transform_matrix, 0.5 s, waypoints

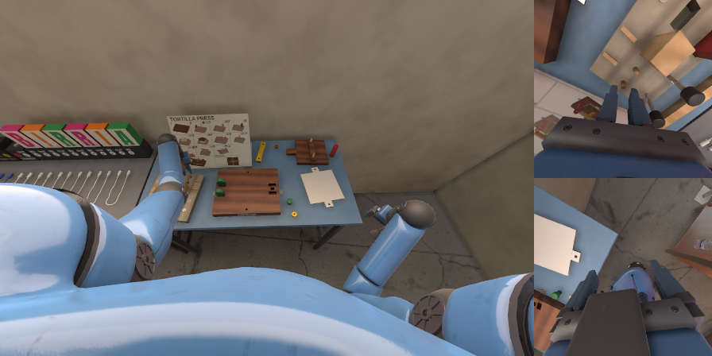R 381 -381 200, 21 -11 -97, -64 -77 -5, 94. L 568 518 85, 0 0 -100, -52 85 0, 22. Base. Camera 99 11 870, 53 8 -84, 16 -99 0
right matrix: 0.740 -0.639 0.211 0.381 -0.631 -0.768 -0.114 -0.381 0.235 -0.049 -0.971 0.200; gripper: 0.094
left matrix: -0.852 -0.524 0.002 0.568 -0.524 0.852 0.002 0.518 -0.003 0.000 -1.000 0.085; gripper: 0.022
base: 0.000 0.000 0.000

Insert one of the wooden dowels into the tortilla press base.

left matrix: -0.847 -0.532 0.002 0.567 -0.532 0.847 0.002 0.517 -0.003 0.000 -1.000 0.053
